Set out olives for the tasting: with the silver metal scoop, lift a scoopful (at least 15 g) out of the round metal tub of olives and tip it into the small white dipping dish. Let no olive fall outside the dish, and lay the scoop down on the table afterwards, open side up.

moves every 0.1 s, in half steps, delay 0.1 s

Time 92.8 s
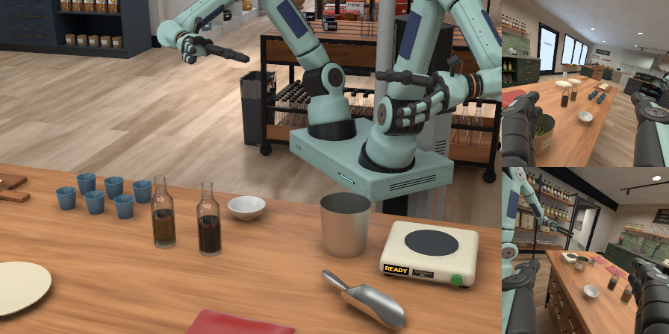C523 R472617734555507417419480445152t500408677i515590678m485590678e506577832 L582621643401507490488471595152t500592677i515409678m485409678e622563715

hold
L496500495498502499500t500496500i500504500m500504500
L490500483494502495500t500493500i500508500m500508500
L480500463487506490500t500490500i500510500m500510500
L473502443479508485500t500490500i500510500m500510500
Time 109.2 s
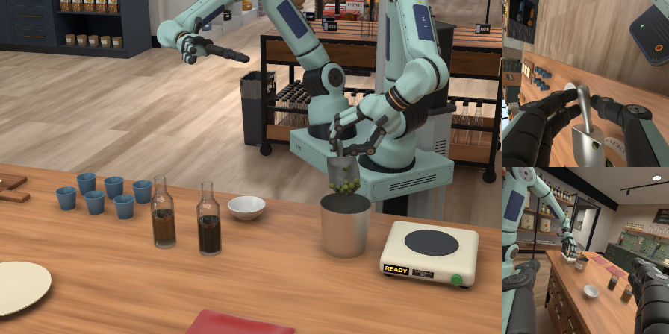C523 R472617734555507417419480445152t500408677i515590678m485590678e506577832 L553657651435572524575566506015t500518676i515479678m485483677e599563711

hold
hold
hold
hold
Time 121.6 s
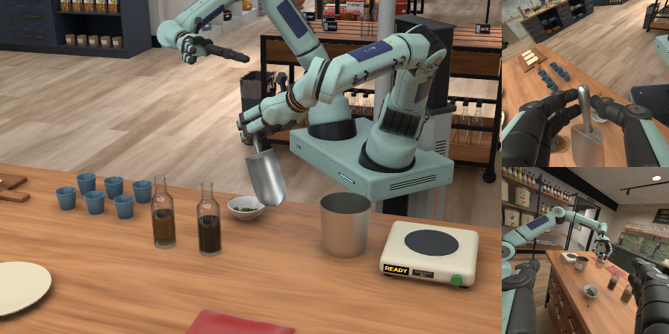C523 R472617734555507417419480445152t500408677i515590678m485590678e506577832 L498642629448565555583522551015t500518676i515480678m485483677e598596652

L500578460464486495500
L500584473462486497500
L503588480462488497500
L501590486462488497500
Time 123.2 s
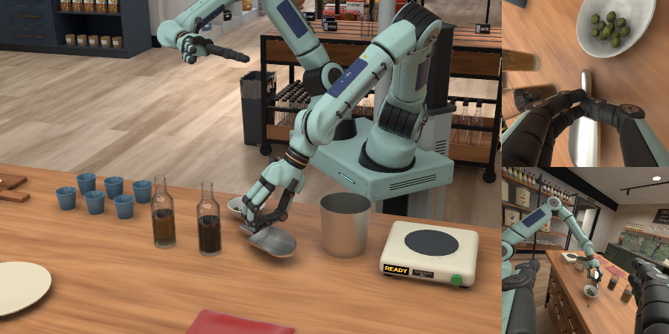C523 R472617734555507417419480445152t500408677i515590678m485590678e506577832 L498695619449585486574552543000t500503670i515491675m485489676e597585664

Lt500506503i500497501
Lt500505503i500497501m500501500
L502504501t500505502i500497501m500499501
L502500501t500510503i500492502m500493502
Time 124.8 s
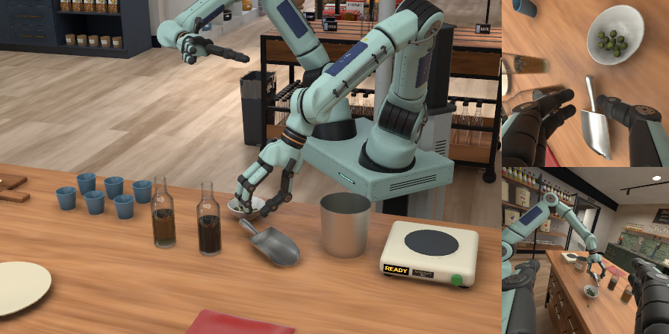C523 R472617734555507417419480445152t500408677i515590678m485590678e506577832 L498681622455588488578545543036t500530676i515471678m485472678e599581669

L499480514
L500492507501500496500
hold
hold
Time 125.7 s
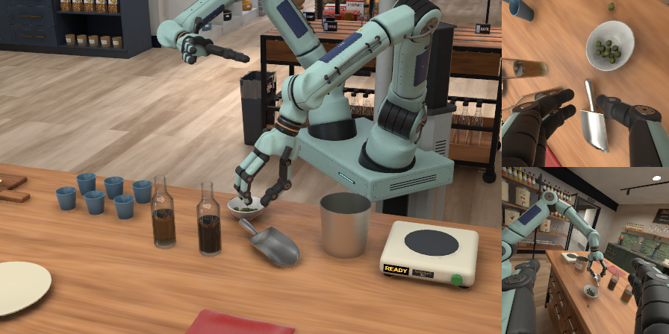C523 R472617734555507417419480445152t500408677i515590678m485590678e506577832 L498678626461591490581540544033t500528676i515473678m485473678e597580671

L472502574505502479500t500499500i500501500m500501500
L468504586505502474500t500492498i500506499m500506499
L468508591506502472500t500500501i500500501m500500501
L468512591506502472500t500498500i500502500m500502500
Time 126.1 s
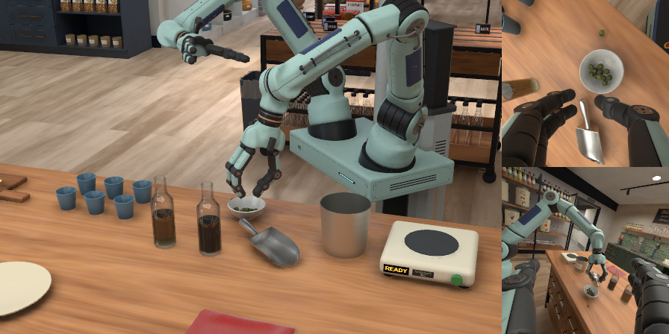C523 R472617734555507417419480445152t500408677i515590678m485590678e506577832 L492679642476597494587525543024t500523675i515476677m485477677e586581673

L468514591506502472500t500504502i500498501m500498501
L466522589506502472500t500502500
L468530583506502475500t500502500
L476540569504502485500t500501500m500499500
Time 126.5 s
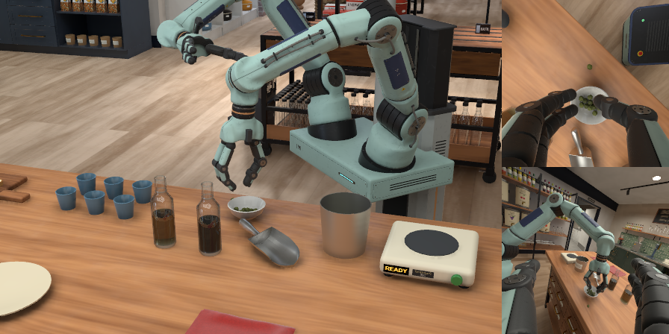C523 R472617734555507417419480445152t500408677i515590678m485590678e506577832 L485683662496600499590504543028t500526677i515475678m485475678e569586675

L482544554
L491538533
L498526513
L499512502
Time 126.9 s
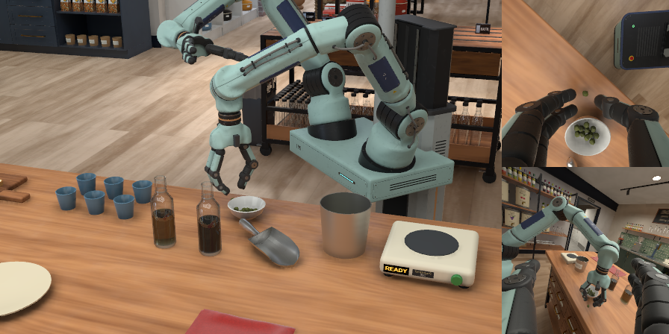C523 R472617734555507417419480445152t500408677i515590678m485590678e506577832 L482692671500600499591500542030t500527677i515475678m485475678e564588676

L500504500
hold
hold
L502508501
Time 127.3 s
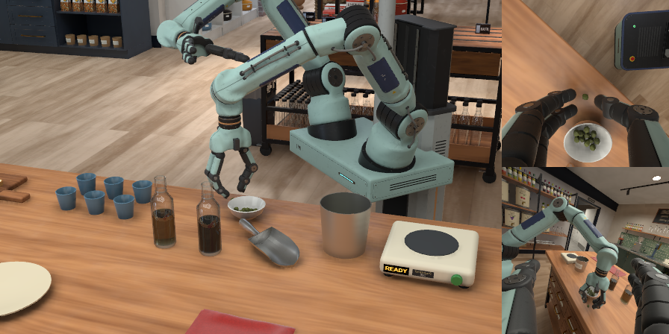C523 R472617734555507417419480445152t500408677i515590678m485590678e506577832 L482693671500600500591500542030t500527677i515475678m485475678e563588675

L503516502499500502500
L504520501498500503500
L503520500499500504500
L503518500
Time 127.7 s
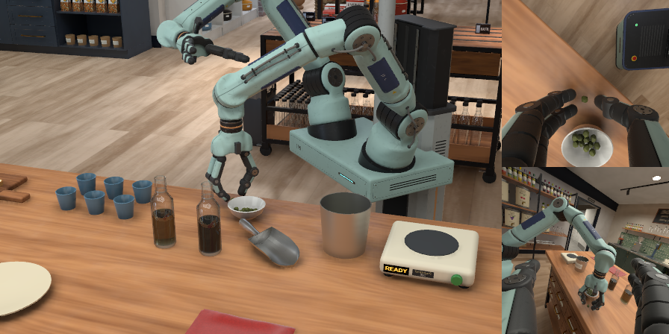C523 R472617734555507417419480445152t500408677i515590678m485590678e506577832 L482697672498600499591502542030t500527677i515475678m485475678e564588675

L502512501499500502500
L502508501
hold
L501502498
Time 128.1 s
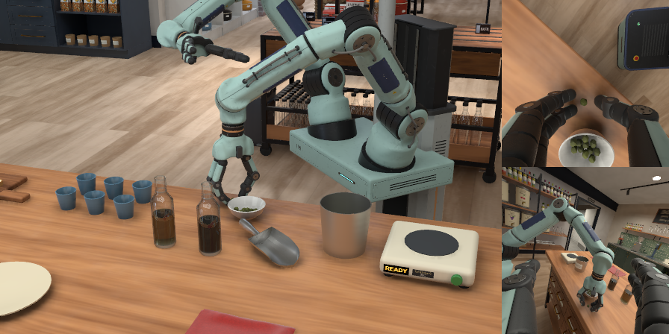C523 R472617734555507417419480445152t500408677i515590678m485590678e506577832 L483698672497600498591503542029t500527676i515475678m485475678e564589675

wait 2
L500500500t500497500i500504500m500504500
Lt500495500i500505500m500505500
L500498500i500506500m500505500
Lt500495500i500506500m500505500
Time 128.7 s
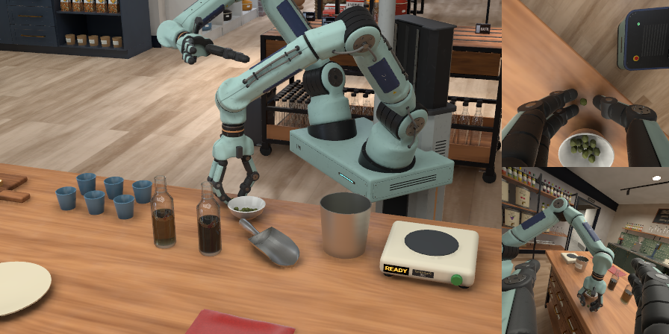C523 R472617734555507417419480445152t500408677i515590678m485590678e506577832 L483698672497600498591503542021t500523676i515479678m485479678e564589675

Lt500495500i500506500m500505500
L500500500t500495500i500506500m500505500
Lt500495500i500506500m500505500
Lt500495500i500506500m500506500
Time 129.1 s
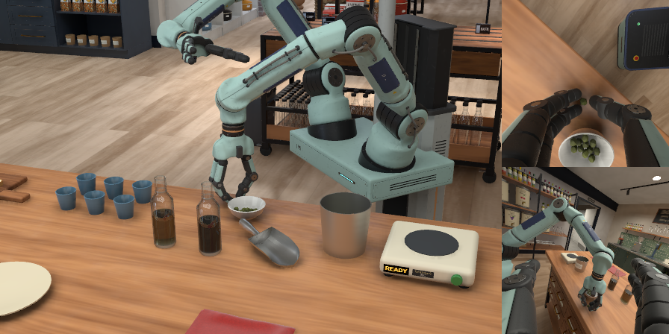C523 R472617734555507417419480445152t500408677i515590678m485590678e506577832 L483698672497600498591503542009t500517676i515486678m485485678e564588675

Lt500495500i500506500m500506500
Lt500495500i500506500m500506500
Lt500495500i500506500m500506500
Lt500495500i500506499m500506499
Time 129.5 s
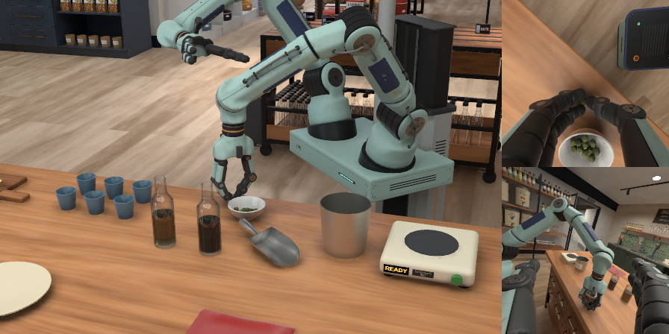C523 R472617734555507417419480445152t500408677i515590678m485590678e506577832 L483698672497600498591503542000t500511677i515493679m485491679e564588675

Lt500495500m500507499
Lt500495500
Lt500497499i500503499m500502499
Lt500496498i500505499m500502499
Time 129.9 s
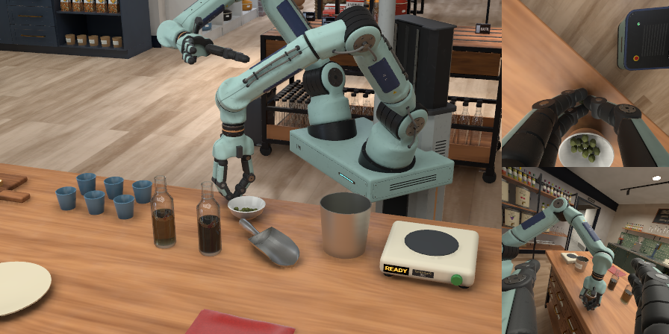C523 R472617734555507417419480445152t500408677i515590678m485590678e506577832 L483698672497600498591503542000t500508677i515495679m485496678e564588675

Lt500496498m500503499
hold
Li500504498m500502499
hold
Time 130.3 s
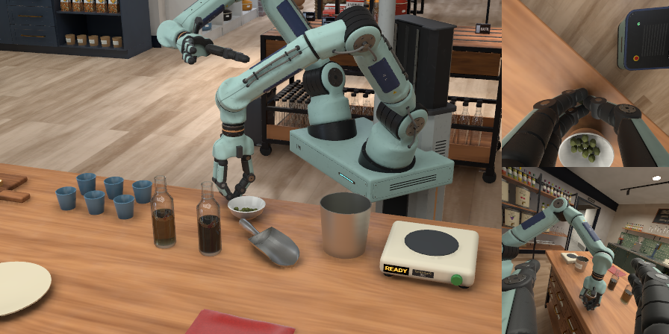C523 R472617734555507417419480445152t500408677i515590678m485590678e506577832 L483698672497600498591503542000t500508677i515496679m485497678e564588675

hold
hold
hold
hold
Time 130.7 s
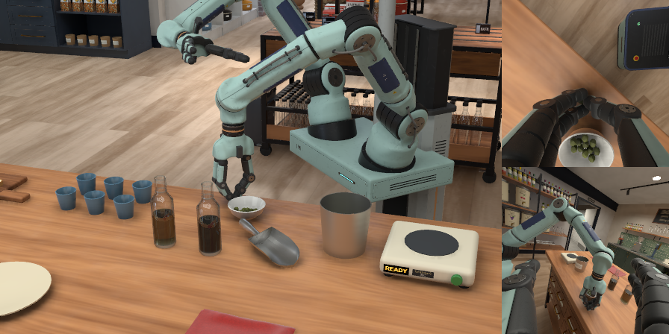C523 R472617734555507417419480445152t500408677i515590678m485590678e506577832 L483698672497600498591503542000t500508677i515496679m485497678e564588675

hold
hold
hold
hold
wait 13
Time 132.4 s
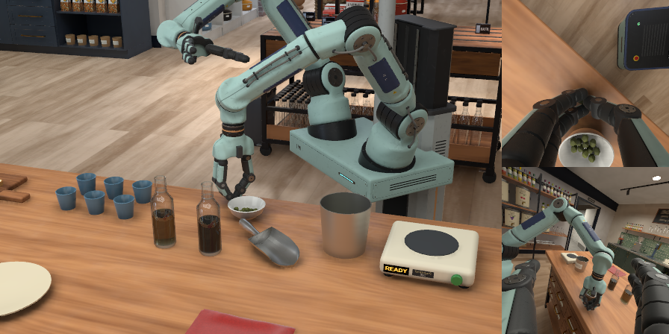C523 R472617734555507417419480445152t500408677i515590678m485590678e506577832 L483698672497600498591503542000t500508677i515496679m485497678e564588675

hold
hold
hold
hold
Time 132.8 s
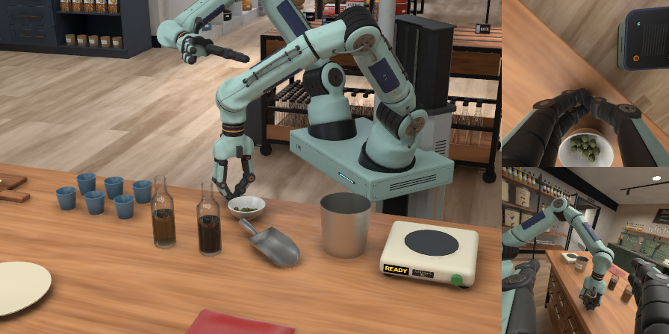C523 R472617734555507417419480445152t500408677i515590678m485590678e506577832 L483698672497600498591503542000t500508677i515496679m485497678e564588675

hold
hold
hold
hold
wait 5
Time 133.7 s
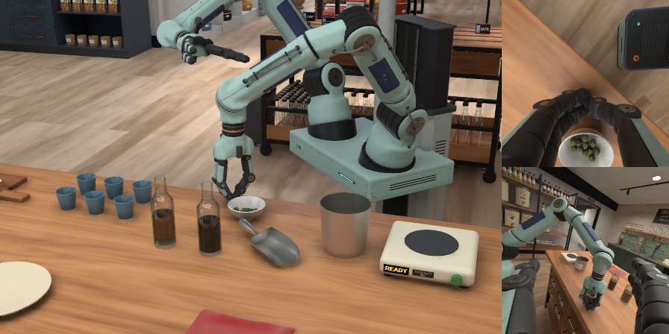C523 R472617734555507417419480445152t500408677i515590678m485590678e506577832 L483698672497600498591503542000t500508677i515496679m485497678e564588675

hold
hold
hold
hold
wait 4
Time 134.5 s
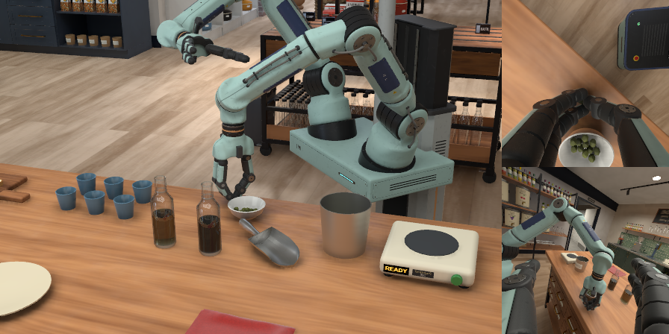C523 R472617734555507417419480445152t500408677i515590678m485590678e506577832 L483698672497600498591503542000t500508677i515496679m485497678e564588675

hold
hold
hold
hold
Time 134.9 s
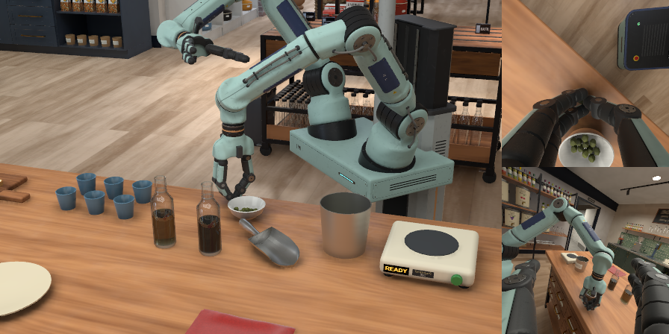C523 R472617734555507417419480445152t500408677i515590678m485590678e506577832 L483698672497600498591503542000t500508677i515496679m485497678e564588675

hold
hold
hold
hold
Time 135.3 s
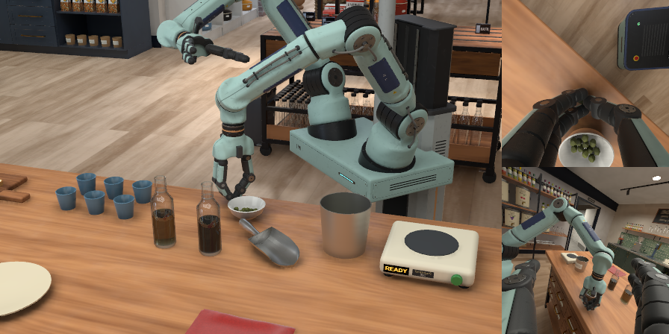C523 R472617734555507417419480445152t500408677i515590678m485590678e506577832 L483698672497600498591503542000t500508677i515496679m485497678e564588675

hold
hold
hold
hold
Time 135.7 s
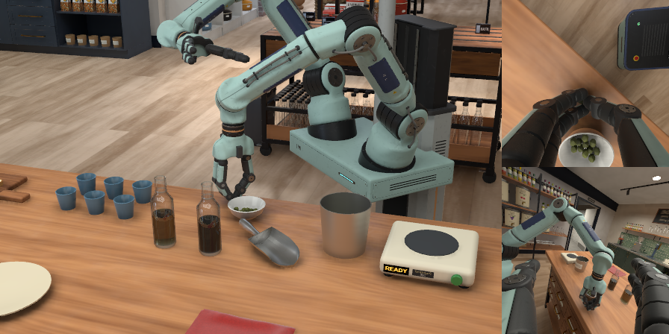C523 R472617734555507417419480445152t500408677i515590678m485590678e506577832 L483698672497600498591503542000t500508677i515496679m485497678e564588675

hold
hold
hold
hold
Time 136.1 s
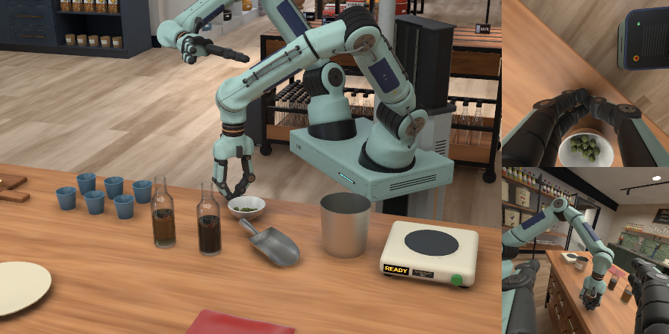C523 R472617734555507417419480445152t500408677i515590678m485590678e506577832 L483698672497600498591503542000t500508677i515496679m485497678e564588675

hold
hold
hold
hold
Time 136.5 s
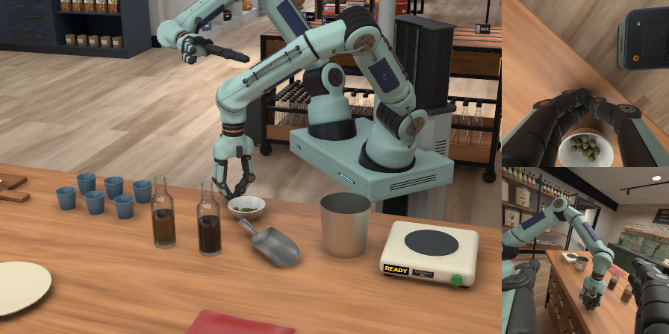C523 R472617734555507417419480445152t500408677i515590678m485590678e506577832 L483698672497600498591503542000t500508677i515496679m485497678e564588675

hold
hold
hold
hold
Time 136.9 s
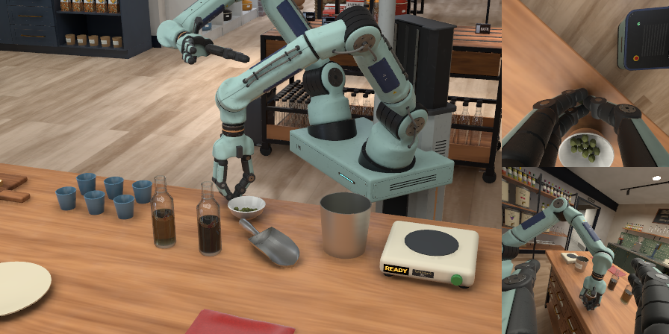C523 R472617734555507417419480445152t500408677i515590678m485590678e506577832 L483698672497600498591503542000t500508677i515496679m485497678e564588675

hold
hold
hold
hold
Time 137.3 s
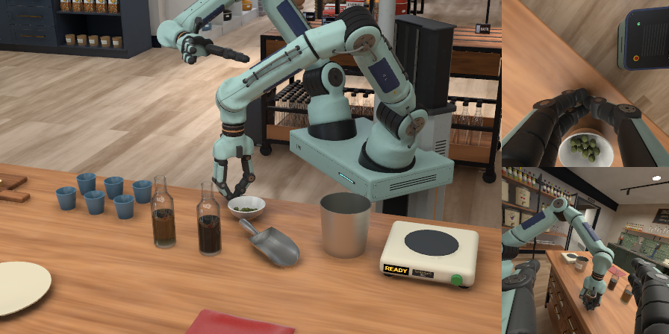C523 R472617734555507417419480445152t500408677i515590678m485590678e506577832 L483698672497600498591503542000t500508677i515496679m485497678e564588675

hold
hold
hold
hold
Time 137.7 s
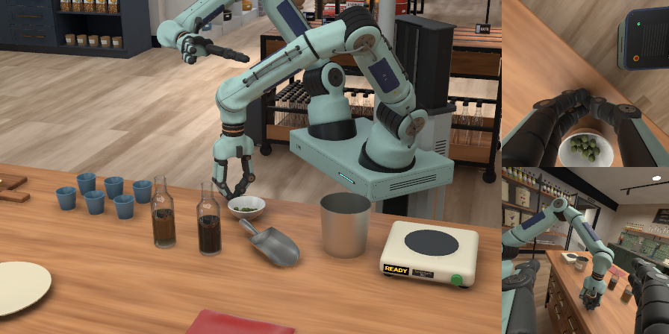C523 R472617734555507417419480445152t500408677i515590678m485590678e506577832 L483698672497600498591503542000t500508677i515496679m485497678e564588675

hold
hold
hold
hold
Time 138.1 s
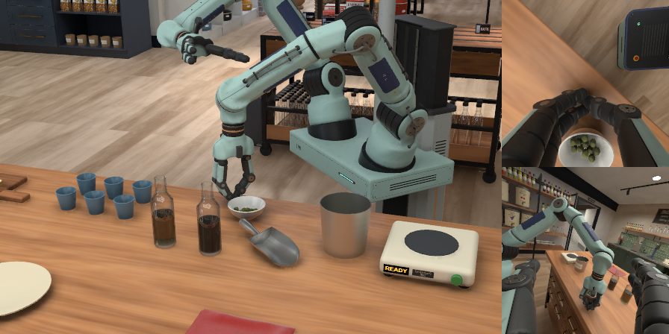C523 R472617734555507417419480445152t500408677i515590678m485590678e506577832 L483698672497600498591503542000t500508677i515496679m485497678e564588675

hold
hold
hold
hold
hold
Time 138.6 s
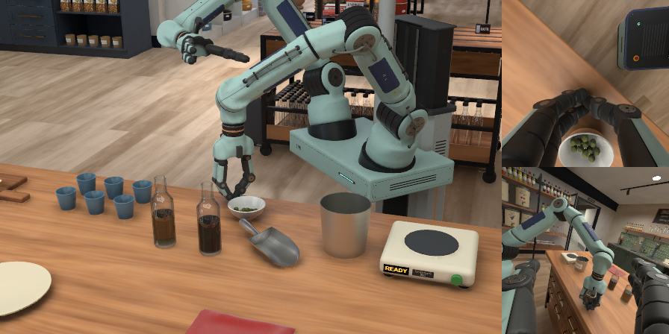C523 R472617734555507417419480445152t500408677i515590678m485590678e506577832 L483698672497600498591503542000t500508677i515496679m485497678e564588675

hold
hold
Lt500498499i500502499m500500499
L498502499t500502499i500497499m500495500
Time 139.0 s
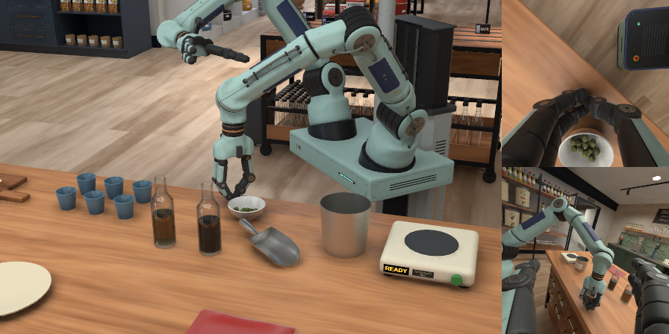C523 R472617734555507417419480445152t500408677i515590678m485590678e506577832 L483698672497600498591503542000t500508677i515495679m485496678e564588675

Lt500507499i500492499m500491500
Lt500507500i500491500m500491501
Lt500506500m500492501
Lm500494501
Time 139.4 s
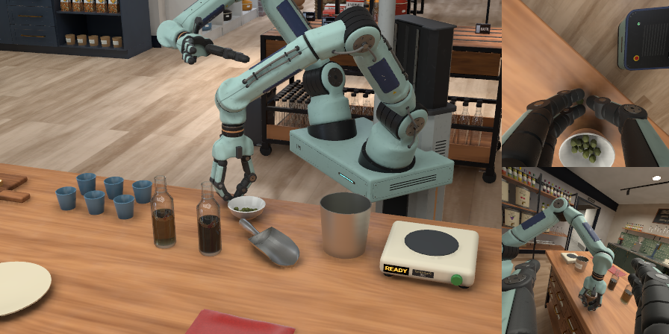C523 R472617734555507417419480445152t500408677i515590678m485590678e506577832 L482698672497600498591503542005t500515676i515487678m485487678e563589675

Lt500501500
hold
hold
hold
